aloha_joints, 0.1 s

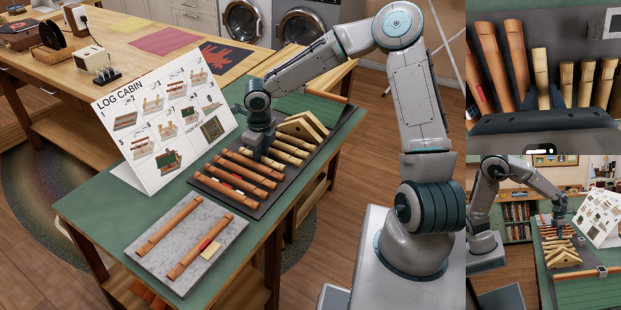R joints -116 -39 -119 111 -46 58 34, 493 -162 32, -2 -7 -100, -25 -97 7, 28. Torso joints 454. Camera 224 605 721, 33 -69 -64, -92 -39 -6
[-2.019, -0.678, -2.073, 1.946, -0.801, 1.011, 0.595, 0.25, 0.454]

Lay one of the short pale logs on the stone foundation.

[-2.018, -0.677, -2.073, 1.946, -0.802, 1.011, 0.594, 0.25, 0.454]
